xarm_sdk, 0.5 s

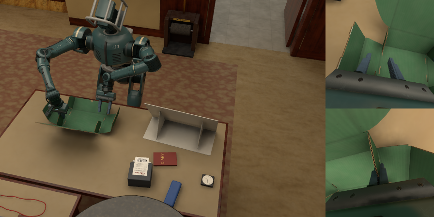R 547 -153 57, -13 -1 -99, 3 -100 1, 2. L 477 99 108, 64 2 -77, 4 -100 0, 48. Base. Camera 1647 741 1470, -68 -16 -72, -25 97 2
right.set_servo_cartesian([546.9, -153.1, 56.6, 179.5, 7.7, 1.9])
right.set_gripper_position(18)
left.set_servo_cartesian([476.6, 99.3, 108.3, 179.8, -39.9, 2.2])
left.set_gripper_position(374)
base.move(0.0, 0.0, 0.0)

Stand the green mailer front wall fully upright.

right.set_servo_cartesian([547.1, -153.1, 55.4, 179.7, 7.5, 1.9])
right.set_gripper_position(3)
left.set_servo_cartesian([382.3, 94.2, 111.7, 179.8, -24.6, 2.4])
left.set_gripper_position(335)
